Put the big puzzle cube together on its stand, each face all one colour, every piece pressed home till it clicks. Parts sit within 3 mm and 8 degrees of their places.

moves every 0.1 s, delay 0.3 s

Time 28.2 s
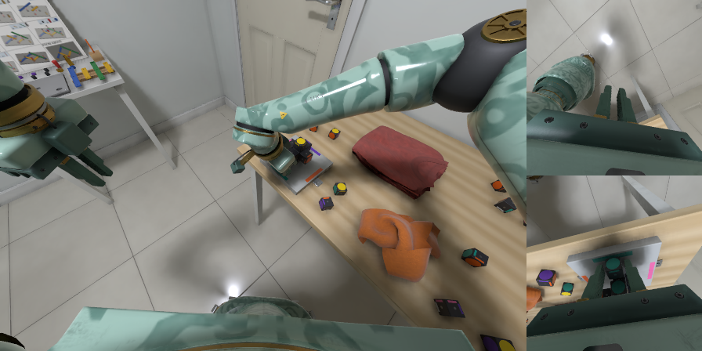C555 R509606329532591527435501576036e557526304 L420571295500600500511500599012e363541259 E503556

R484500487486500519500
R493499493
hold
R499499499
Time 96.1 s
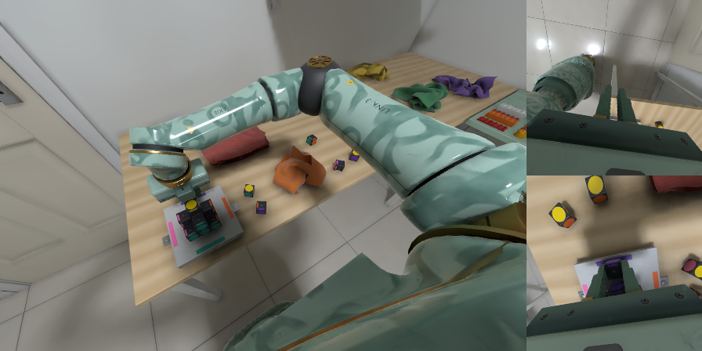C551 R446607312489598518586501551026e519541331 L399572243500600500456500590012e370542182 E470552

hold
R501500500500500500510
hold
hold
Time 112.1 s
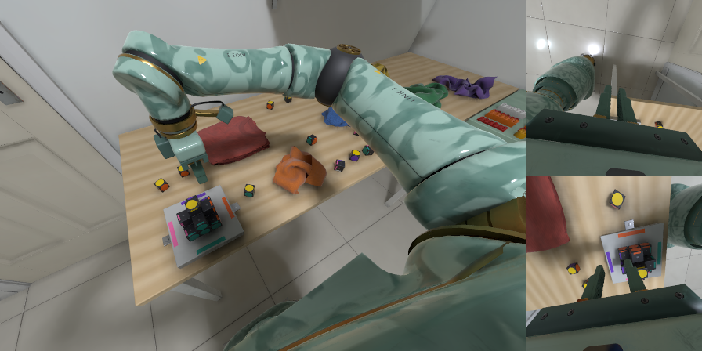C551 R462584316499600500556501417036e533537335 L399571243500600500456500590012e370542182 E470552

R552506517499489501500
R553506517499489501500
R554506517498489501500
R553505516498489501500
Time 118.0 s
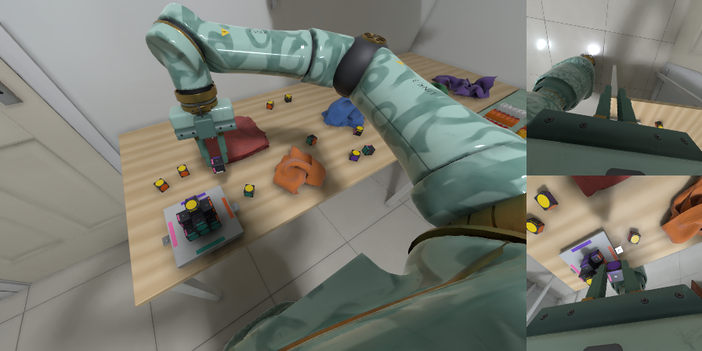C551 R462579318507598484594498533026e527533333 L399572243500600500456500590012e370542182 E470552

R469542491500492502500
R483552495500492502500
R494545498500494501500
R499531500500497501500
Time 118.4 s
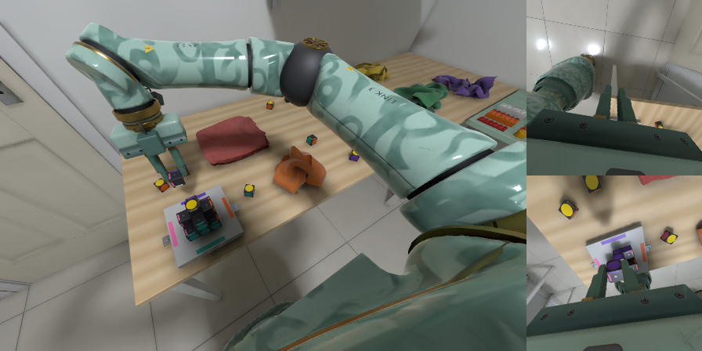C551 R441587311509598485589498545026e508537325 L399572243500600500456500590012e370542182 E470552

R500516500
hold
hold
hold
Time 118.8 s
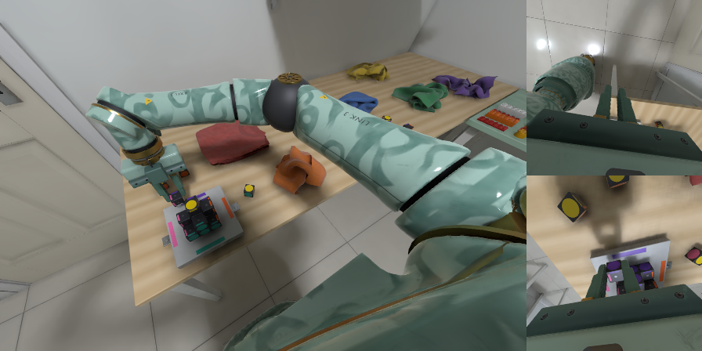C551 R438603310509599486586499551026e506545323 L399572243500600500456500590012e370542182 E470552

hold
R504503496
R506507492
R507507491
R507505493
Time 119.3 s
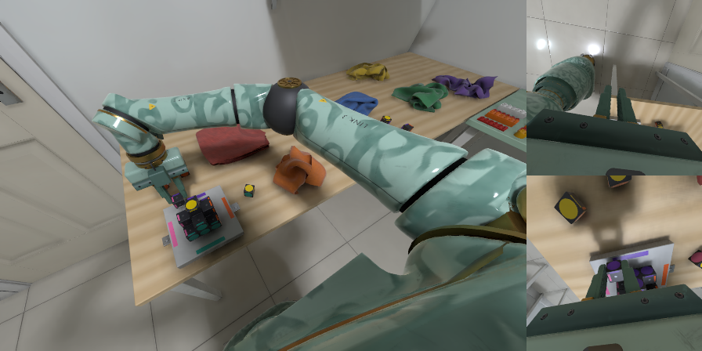C551 R439605309509599486586500551026e507546324 L399572243500600500456500590012e370542182 E470552

R505503496
R503502497
hold
R501500499
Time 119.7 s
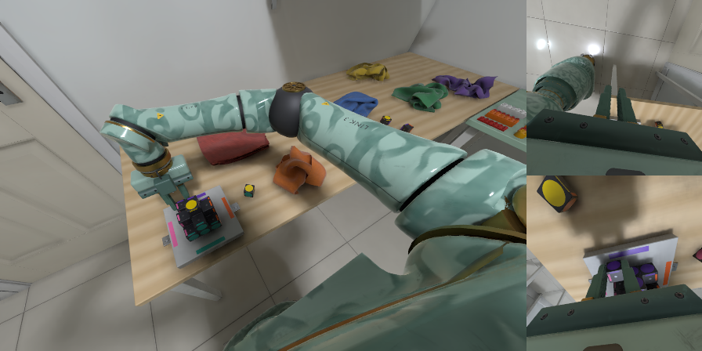C551 R441607306509599486586500551026e509548325 L399572243500600500456500590012e370542182 E470552

hold
hold
R501500500500500500510
hold
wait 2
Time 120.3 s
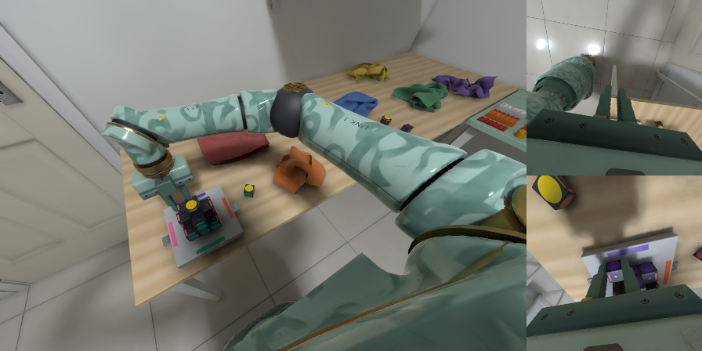C551 R442607306509599486586500551026e509548325 L399572243500600500456500590012e370542182 E470552

R496500505
R490501516
R488501517500499500500
R491500508
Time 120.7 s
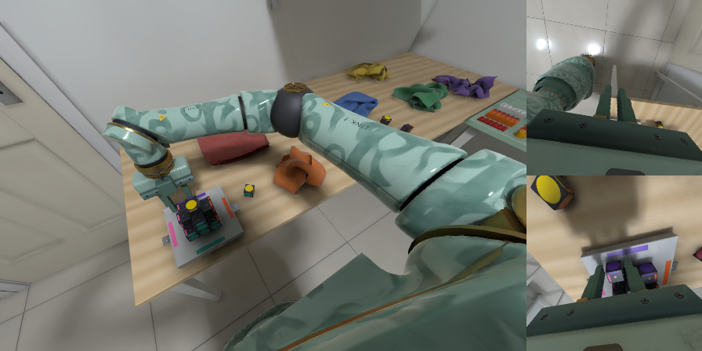C551 R442608306509599485586500551036e509548325 L399572243500600500456500590012e370542182 E470552

R492499497
R489499490
R490499487
R498500488
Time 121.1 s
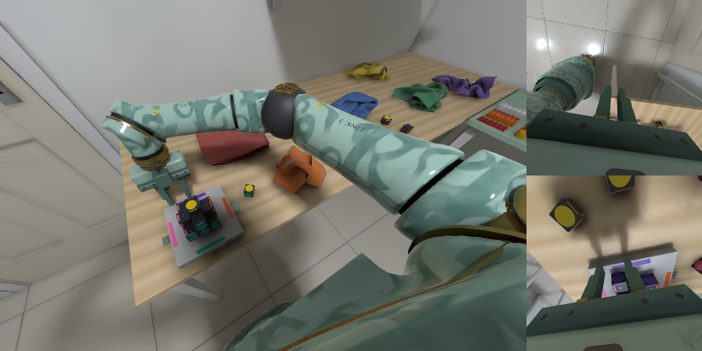C551 R437608311509598485586500552036e505547322 L399572243500600500456500590012e370542182 E470552

R505499489
R507499490e507506504
R506500490
R506500491
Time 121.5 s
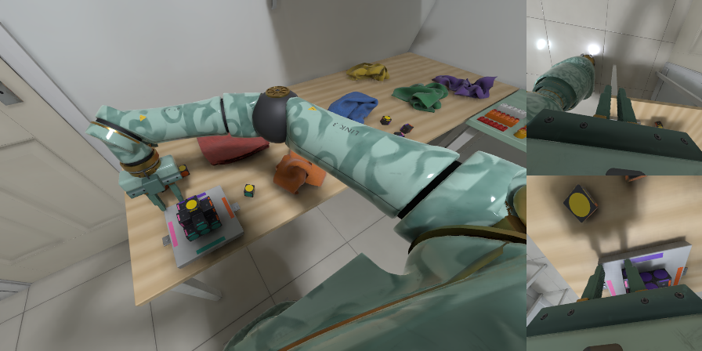C551 R435608306509599486586499552036e503548320 L399572243500600500456500590012e370542182 E470552

R504499495
R501498500
R498492502504500503500
R497482502512500508500
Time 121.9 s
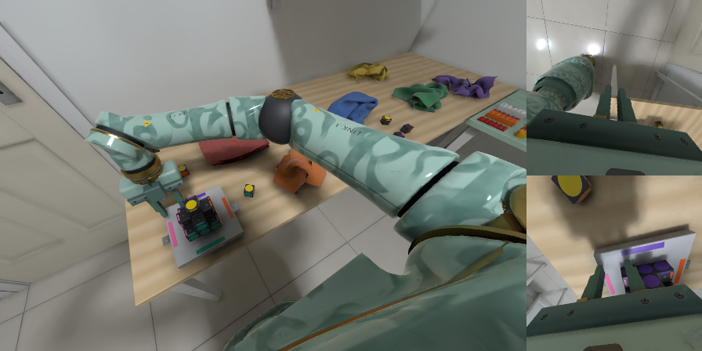C551 R437608302509599486586500552036e505549322 L399571243500600500456500590012e370542182 E470552

R502481495513500508500
R509491483507500504500
R509502482
R505507490
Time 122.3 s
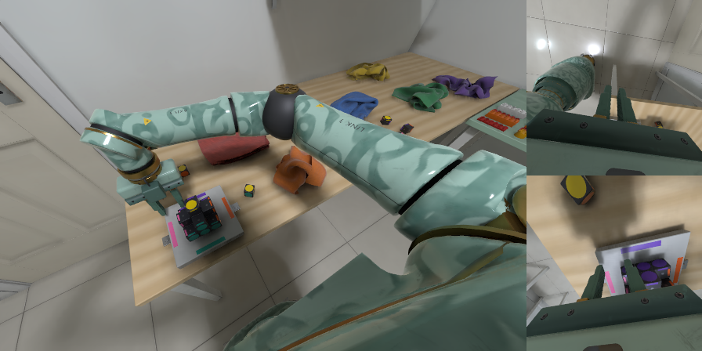C551 R437603303502600497586500552036e507546324 L399571243500600500456500590012e370542182 E470552

R502510498
R502512500
R502515500
R502517500
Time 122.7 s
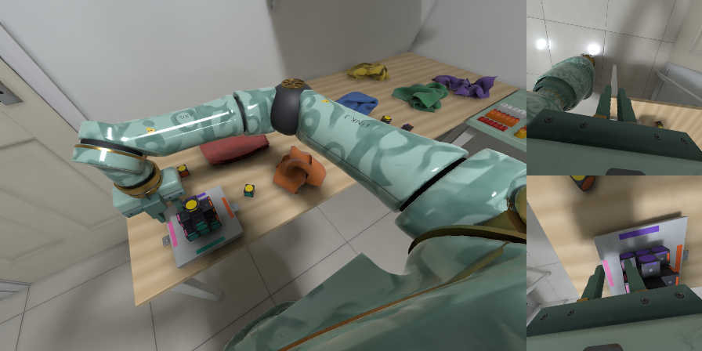C551 R439604297500600500586500552036e508547324 L399571243500600500456500590012e370542182 E470552

R502518500
hold
R501510500
R501496500
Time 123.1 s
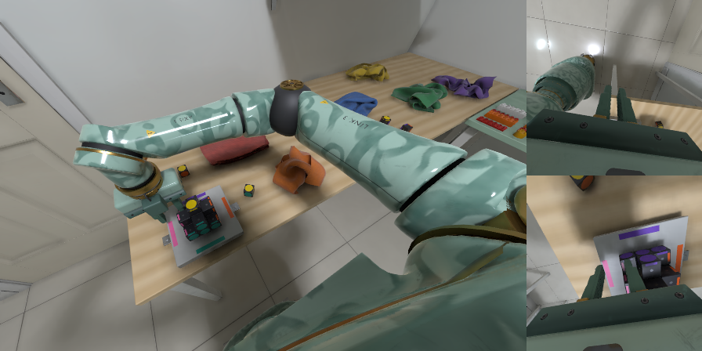C551 R439604298500600501585499552036e507547324 L399572244500600500456500590012e370542183 E470552

R500480500
R500465499
R500460499
R500463500
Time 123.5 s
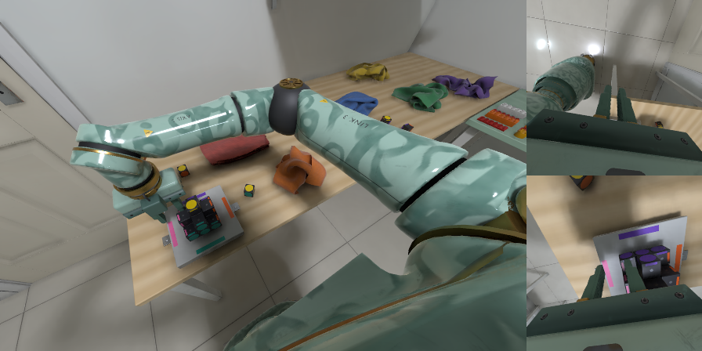C551 R440602297501600501585499552036e508544324 L399571243500600500456500590012e371542182 E470552

R500471500
R501484500
hold
R500499500
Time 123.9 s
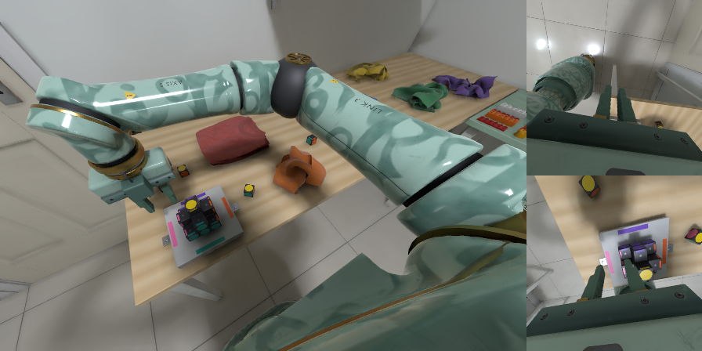C551 R439586297500600500586500552036e508534324 L399571243500600500456500590012e370542182 E470552

hold
hold
hold
R514501510500506500500
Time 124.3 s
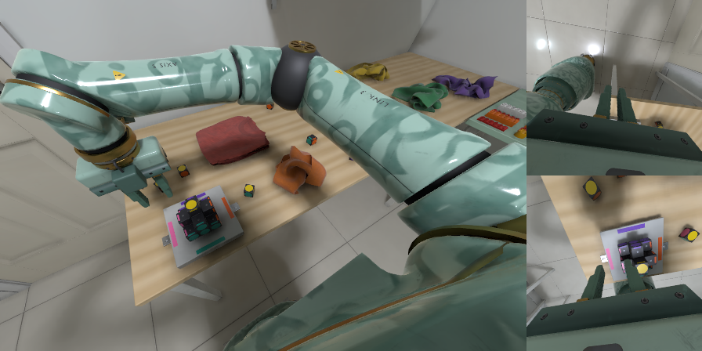C551 R439583297500600500586500552036e508533324 L399571243500600500456500590012e370542182 E470552

R529503522500512500500
R539504530500516500500e541510521
R544505534500518500500
R546506536500519500500
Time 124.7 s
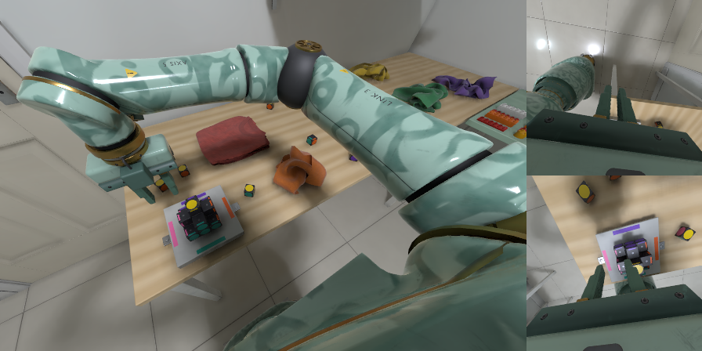C551 R445584302500600500590500544036e514534328 L399571243500600500456500590012e370542182 E470552

R547505536500519499500
R547504535500519499500
R547505536500520499500
R546505536500520499500
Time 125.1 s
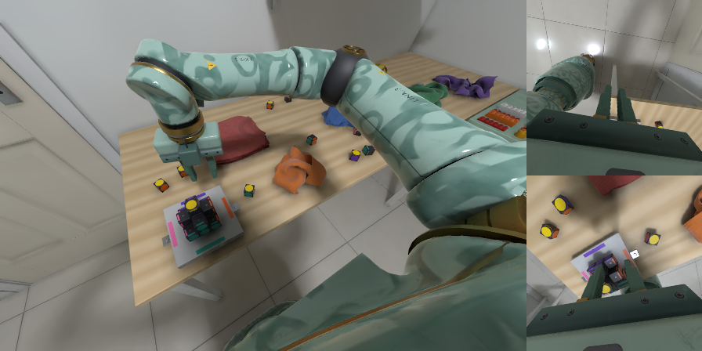C551 R465586318499600500599501517036e536538336 L399571243500600500456500590012e370542182 E470552

R546505536501519499500
R546505536501519500500
R546505536500519500500
R546504536500519499500
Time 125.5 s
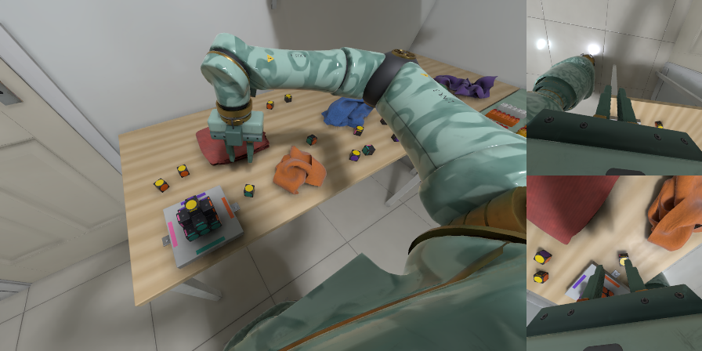C551 R485588335500600500599500487036e558540337 L399571243500600500456500590012e370542182 E470552

R546504536500519499500
R545505535500519499500
R545505535501519500500
R546505536501519500500
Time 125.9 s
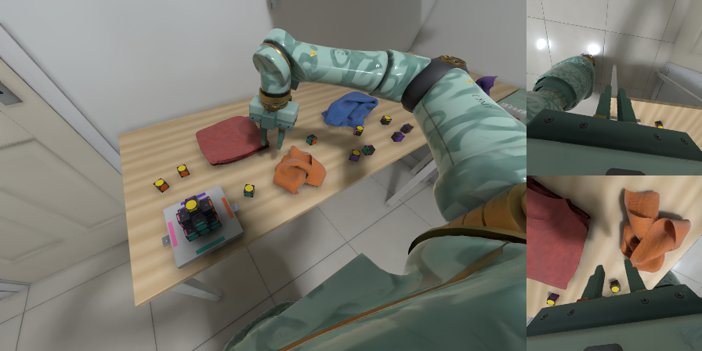C551 R505591351500600500591500459036e576541333 L399571243500600500456500590012e370542182 E470552

R545505536500519499500
R544509536500519499500
R541514533501518500500
R530517523501514500500
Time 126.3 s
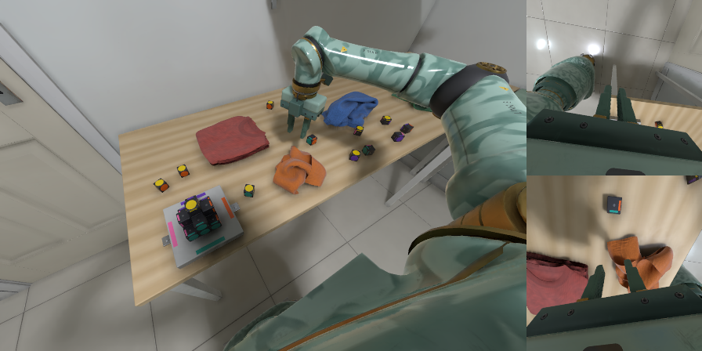C551 R525593368500600500575500434036e587542329 L399571243500600500456500590012e370542182 E470552

R517518512500510500500
R506511505500505500500
hold
R499499500501500499500
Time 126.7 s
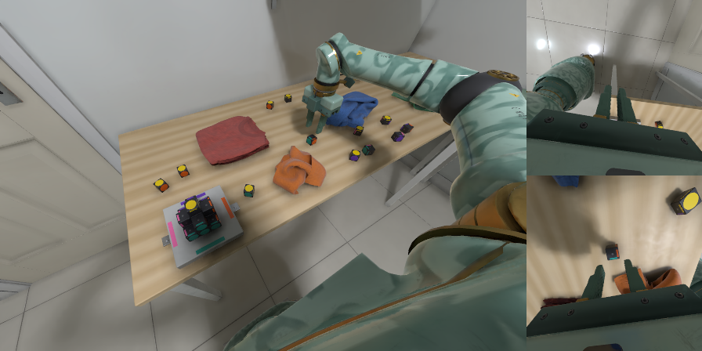C551 R539601379500600500558500419036e590544327 L399571243500600500456500590012e370542182 E470552

hold
hold
hold
R501509500
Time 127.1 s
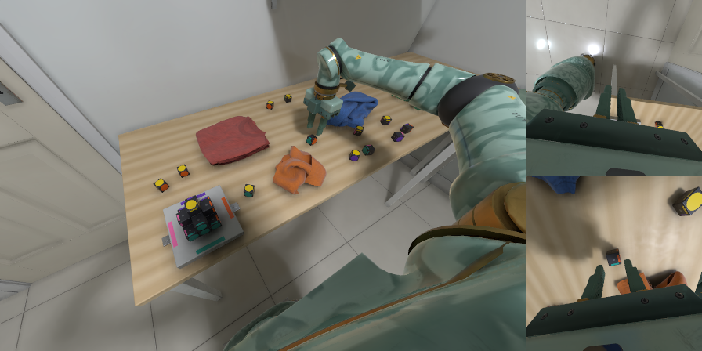C551 R539601379501600500557500418036e590545327 L399571243500600500456500590012e370542182 E470552

R501518501
R500519501500501500500
R500516500
R500509499
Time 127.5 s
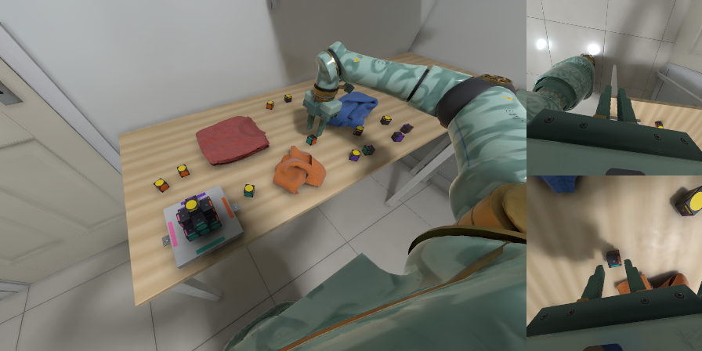C551 R539606379501600500557500418036e590546327 L399571243500600500456500590012e370542182 E470552

R500504499
R500501500
hold
hold
